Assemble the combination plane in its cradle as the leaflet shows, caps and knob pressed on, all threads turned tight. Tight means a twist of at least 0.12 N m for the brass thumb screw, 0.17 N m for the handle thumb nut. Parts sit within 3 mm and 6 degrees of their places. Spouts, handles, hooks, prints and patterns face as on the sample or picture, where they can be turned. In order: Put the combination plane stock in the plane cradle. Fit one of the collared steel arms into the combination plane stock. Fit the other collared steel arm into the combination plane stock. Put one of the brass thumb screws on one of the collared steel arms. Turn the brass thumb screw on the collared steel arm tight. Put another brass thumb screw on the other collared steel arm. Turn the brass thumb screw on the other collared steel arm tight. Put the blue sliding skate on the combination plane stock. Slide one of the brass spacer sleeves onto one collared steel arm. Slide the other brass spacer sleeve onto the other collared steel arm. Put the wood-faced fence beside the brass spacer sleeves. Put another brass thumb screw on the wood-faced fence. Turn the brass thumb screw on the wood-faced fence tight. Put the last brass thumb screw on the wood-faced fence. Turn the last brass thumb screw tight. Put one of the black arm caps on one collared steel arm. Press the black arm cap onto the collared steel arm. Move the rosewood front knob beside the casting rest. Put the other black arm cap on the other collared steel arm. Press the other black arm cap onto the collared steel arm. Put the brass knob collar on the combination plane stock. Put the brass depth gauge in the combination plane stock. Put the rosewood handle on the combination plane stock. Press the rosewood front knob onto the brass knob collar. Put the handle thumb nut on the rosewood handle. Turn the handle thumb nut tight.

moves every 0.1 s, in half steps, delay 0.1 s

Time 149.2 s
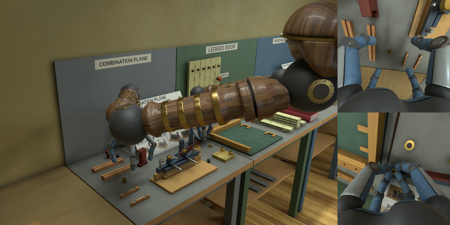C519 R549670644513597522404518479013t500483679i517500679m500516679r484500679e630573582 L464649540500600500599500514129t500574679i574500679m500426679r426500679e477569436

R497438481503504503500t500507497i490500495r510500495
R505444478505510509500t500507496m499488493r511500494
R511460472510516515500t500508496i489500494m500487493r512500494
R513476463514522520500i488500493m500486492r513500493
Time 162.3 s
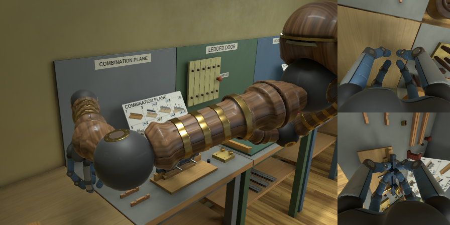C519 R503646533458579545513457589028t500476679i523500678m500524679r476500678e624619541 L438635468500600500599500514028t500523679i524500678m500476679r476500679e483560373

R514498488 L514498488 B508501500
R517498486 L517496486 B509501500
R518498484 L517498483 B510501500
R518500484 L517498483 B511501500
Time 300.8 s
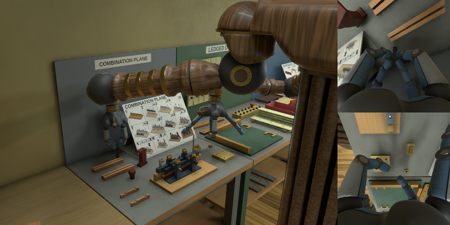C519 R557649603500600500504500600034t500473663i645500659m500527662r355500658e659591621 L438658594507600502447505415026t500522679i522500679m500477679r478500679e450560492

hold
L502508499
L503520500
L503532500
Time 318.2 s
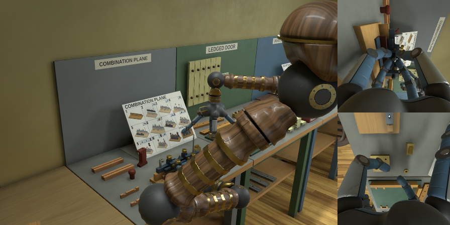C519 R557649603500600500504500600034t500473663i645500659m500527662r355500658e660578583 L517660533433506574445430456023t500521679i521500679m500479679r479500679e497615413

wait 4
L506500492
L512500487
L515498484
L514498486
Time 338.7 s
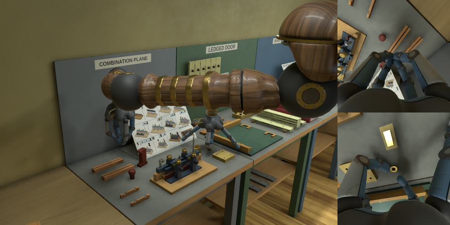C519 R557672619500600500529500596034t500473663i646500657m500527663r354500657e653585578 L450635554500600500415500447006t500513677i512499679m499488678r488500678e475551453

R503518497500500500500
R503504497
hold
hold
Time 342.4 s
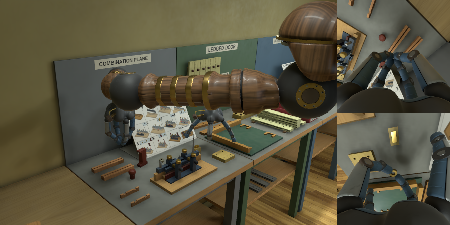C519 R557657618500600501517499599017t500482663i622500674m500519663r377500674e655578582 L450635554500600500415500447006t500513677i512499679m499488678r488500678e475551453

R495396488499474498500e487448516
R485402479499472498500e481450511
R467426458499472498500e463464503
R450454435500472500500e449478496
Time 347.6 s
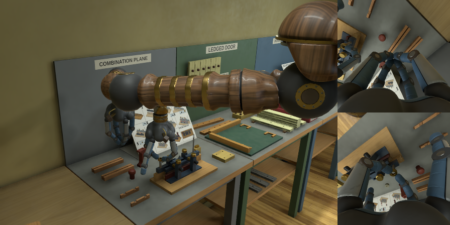C519 R493651540500600500415500553017t500482662i621500674m501519663r379500675e597569553 L450635554500600500415500447006t500513677i511499679m499488678r488500679e476551453

R502510496 Lt500524502i526499501m500475501r476499501
R503510497 Lt500521501i526500501m500475501r475500501
R504518499t500503498m499495496 Lm500484501r483500500
R503528500 Li507501500
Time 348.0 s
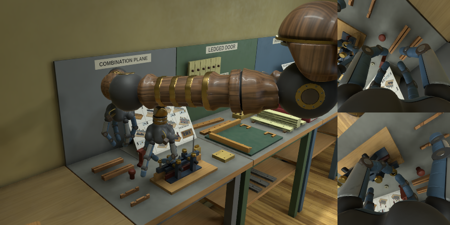C519 R493653540500600500415501552017t500482663i621500674m501518663r379500675e597570552 L450635554500600500415500447052t500537679i535498679m499465679r466499679e476551453

R503530500 Lt500501500r498500500
R503520500 Lr500501500
R503510500 Lm501500500
Lt500499500i499501500
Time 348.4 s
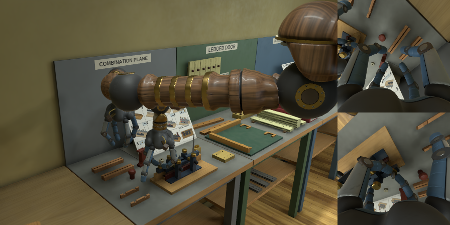C519 R493659540500600499415501552017t500482663i621500674m500518662r379500675e596573550 L450635554500600500415500447058t500539679i539499679m499461679r462499679e476551453

hold
Lm500501500
Rm501496498
Rt500501499m500498499
Rt500499500m500501500
hold
Rt500498500m500502500
Rt500497500m500503500
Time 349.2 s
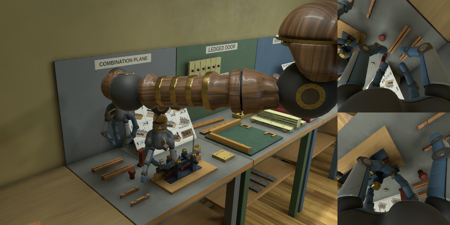C519 R493659540500600500415501552018t500481662i621500674m500519662r379500675e596573550 L450635554500600500415500447057t500538679i538500679m500462679r462500679e476551453

R504498499t500495500m500505500
Rt500495501i512500493m500505501r488500493
Ri518500489m500504501r483500490
Ri518500488r484500489
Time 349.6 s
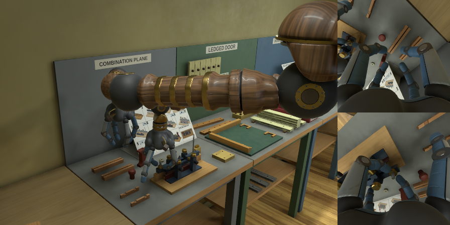C519 R493659540500600500415500552027t500476662i623500673m500523662r377500674e596573550 L450635554500600500415500447057t500538679i538500679m500462679r462500679e476551453

Ri513500490r487500490
Ri508500493r491500492
Rr493500494
Ri503500498
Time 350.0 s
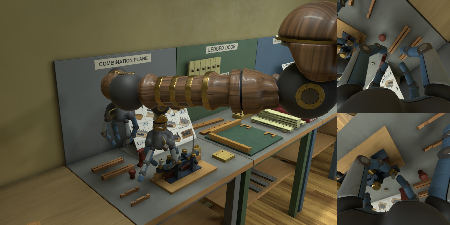C519 R493659540500600500415500552031t500475663i643500660m500525663r358500661e596573550 L450635554500600500415500447057t500538679i538500679m500462679r462500679e475551453

Rm500501500
Rr499500499
R503490500
R503476500
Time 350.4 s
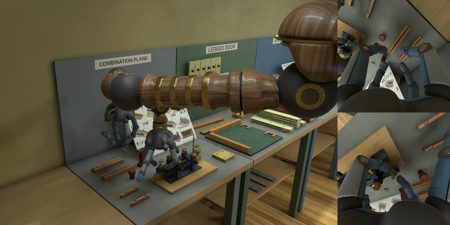C519 R493659540500600500415500552031t500475663i646500658m500526663r355500658e596573550 L450635554500600500415500447057t500538679i538500679m500462679r462500679e476551453

R504460499
R504450499e491474505
R507452505
R513462512
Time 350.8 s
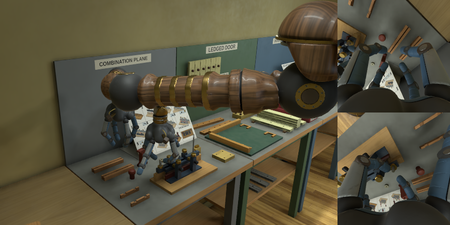C519 R493650540500600500415500552032t500475663i646500658m500526663r354500657e597570553 L450635554500600500415500447057t500538679i538500679m500462679r462500679e476551453

R526478533
R539490556
R549496566e538500536
R550496565e540498534
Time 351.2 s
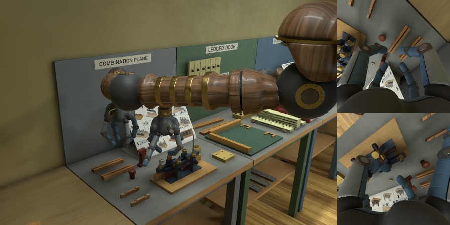C519 R499647549500600500415500552032t500475663i646500658m500526663r354500657e602568559 L450635554500600500415500447057t500538679i538500679m500462679r462500679e476551453

R540498553e531500524
R527500535
R514498517
hold
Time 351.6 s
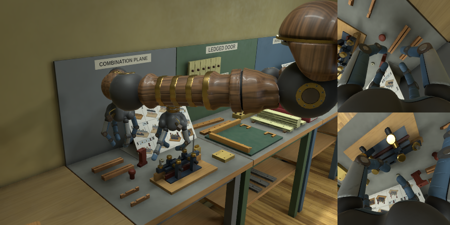C519 R506647559500600499415500552032t500475663i646500658m500526663r354500657e611568566 L450635554500600500415500447057t500538679i538500679m500462679r462500679e475551453

R504498499
hold
hold
Rt500494504m500505504
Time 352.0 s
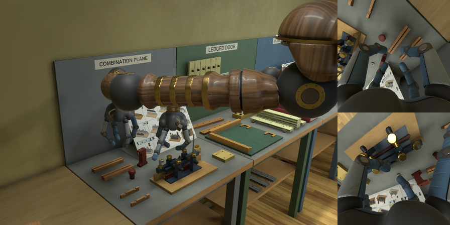C519 R507647560500600500415500552032t500475663i646500658m500526663r354500657e611568566 L450635554500600500415500447057t500538679i538500679m500462679r462500679e475551453

Rt500473515m500527515
Rt500445519m500555519
Rt500431511m500572511
Rt500445500
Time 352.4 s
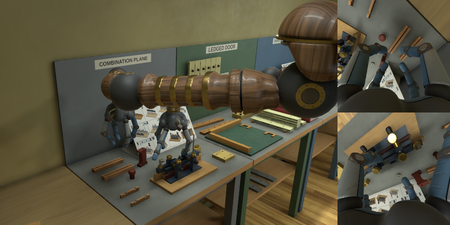C519 R507647560500600500415500552111t500434682i646500658m500564682r354500657e611568566 L450635554500600500415500447057t500538679i538500679m500462679r462500679e475551453

Rt500469496m500533496
hold
hold
hold
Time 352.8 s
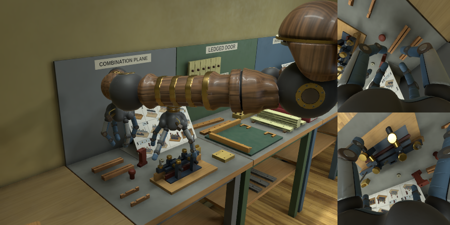C519 R507647560500600500415500552195t500391679i646500658m500608680r354500657e611568566 L450635554500600500415500447057t500538679i538500679m500462679r462500679e475551453

hold
R504496499t500503500m500499500
R504494499t500510500m500494500
R504492499t500512500m500489500
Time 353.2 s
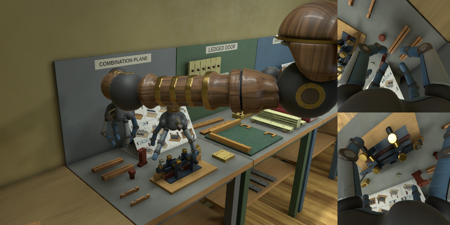C519 R507646560500600500415500552195t500392679i646500658m500608680r354500657e611568566 L450635554500600500415500447057t500538679i538500679m500462679r462500679e475551453

R506492498t500510499m500490499
R507490496500502500500t500507499m500491499
R510488497t500505500m500490499
R514486501501502502500t500505500m500489500
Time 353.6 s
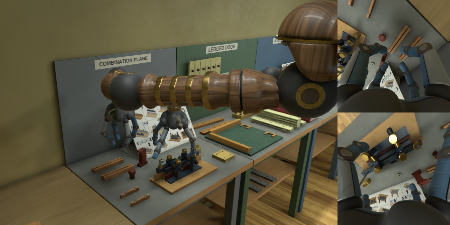C519 R508645559500600500415500553170t500405679i646500658m500595679r354500657e612568567 L450635554500600500415500447057t500538679i538500679m500462679r462500679e475551453

R518488503t500506500m500488500
R521490506500502500500t500507500m500488500
R523492509t500507500m500488500
R526492512499502498500t500508500m500488500
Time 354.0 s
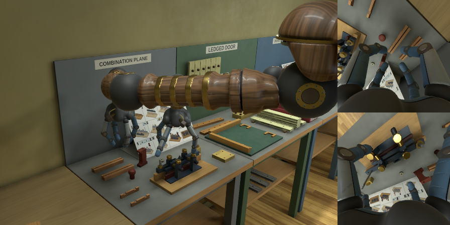C519 R511643561500600500416500554148t500413679i646500658m500580679r354500657e615568569 L450635554500600500415500447057t500538679i538500679m500462679r462500679e475551453

R527494514t500508500m500488500
R527496514500502500500t500508500m500488500e518498511
R527496514t500508500m500488500e520498512
R527496516500504500500t500508500m500488500e519502510
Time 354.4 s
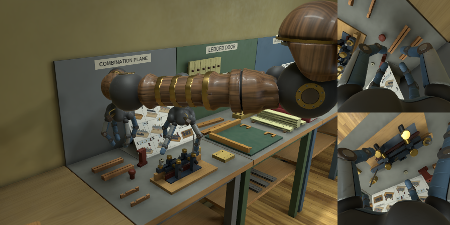C519 R516642564500600500417500555123t500423679i646500658m500566679r354500657e620568572 L450635554500600500415500447057t500538679i538500679m500462679r462500679e475551453

R527498516t500509500m500488500e518504509
R527498516500502500500t500511500m500488500e518502509
R526498518t500512500m500488500
R526498518500502500500t500512500m500488500
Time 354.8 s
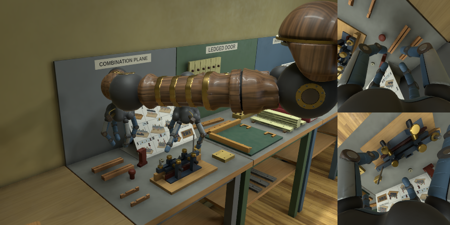C519 R521642567500600500418500557101t500433679i646500658m500553679r354500657e626568575 L450635554500600500415500447057t500538679i538500679m500462679r462500679e475551453

R526498518t500512500m500488500
R525498520500502500500t500512500m500488500
R524498519500502500500t500512500m500487500
R522498520500502500500t500512500m500487500
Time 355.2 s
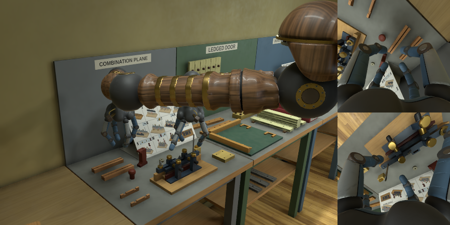C519 R527642572500600500419500558067t500451679i646500658m500538679r354500657e631569578 L450635554500600500415500447057t500538679i538500679m500462679r462500679e475551453

R521498522500502500500t500512500m500487500
R521498522500502500500t500512500m500494500
R522498523500504500500t500512500m500494499e511494507
R522498523t500512500
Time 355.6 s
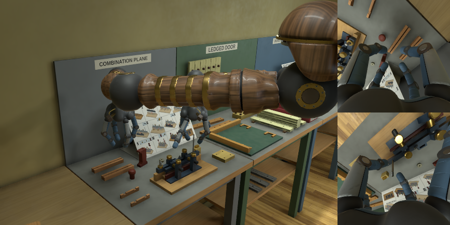C519 R531642577500600500420500560039t500466679i646500658m500525680r354500657e636569579 L450635554500600500415500447057t500538679i538500679m500462679r462500679e475551453

R519498523500502500500t500501499m500496498
R518500524t500503498i497500502m500492497r503500503
R518498524500502500500t500505500i500500499m500499500r499500500
R518498524t500504500i499500500m500499500r500500501
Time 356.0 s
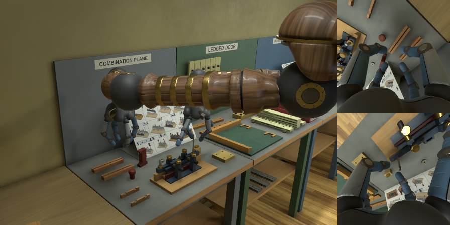C519 R535642582500600500421500561026t500473678i644500659m500519677r355500658e639569581 L450635554500600500415500447057t500538679i538500679m500462679r462500679e475551453

R516498525500502500500t500504498i495500504m500497498r507500505
R516498525t500501500i502500499m500502501r500501500
R516500525500502500500t500502500i501500500m500499500r499500499
R514500525t500503499i495500504m500496498r498500498
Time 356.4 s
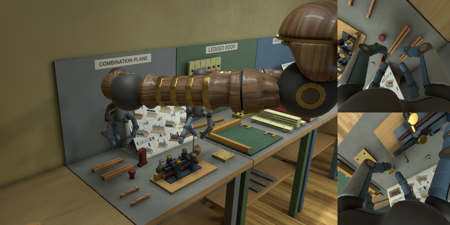C519 R537642587500600500421500562021t500478677i642500660m500518677r361500664e643569582 L450635554500600500415500447057t500538679i538500679m500462679r462500679e475551453

R514500525501504502500t500500501i501500499m500502501r495500496
R515500527e503494503
R513502528500502500500r495500496
R512504527500502500500r495500496
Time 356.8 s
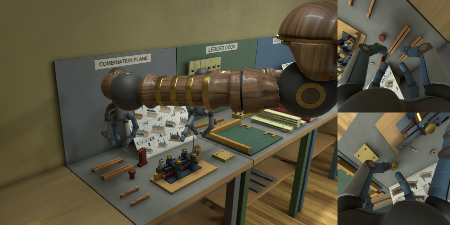C519 R540642594499600500423499564022t500478679i645500659m500520678r357500661e645568583 L450635554500600500415500447057t500538679i538500679m500462679r462500679e475551453

R509508523r497500497
R507510523500502500500
R505512522500504500500
R504514517r497500497
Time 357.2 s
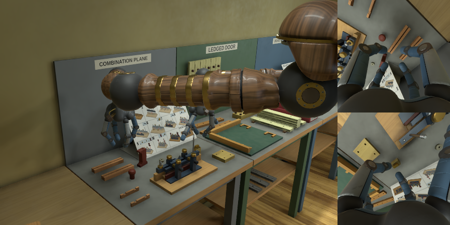C519 R542644600500600499424500565023t500478679i646500658m500521678r356500660e646569583 L450635554500600500415500447057t500538679i538500679m500462679r462500679e475551453

R502516514501502502500
R498520513501502502500
R496522511
R494522508500502500500
